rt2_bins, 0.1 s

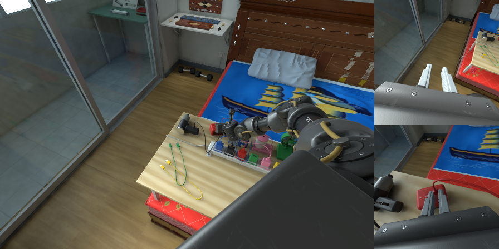R 564 -603 830, 65 -38 -65, -51 -86 0, 11. L 572 328 1147, 65 -44 -62, -66 -72 -19, 25. Base. Head -35 48. Camera 113 -43 1601, 55 -39 -74, -57 -82 0

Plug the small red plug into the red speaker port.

0 128 128 128 128 128 127 248 128 128 128 128 128 128 196 128 128 128 128 128
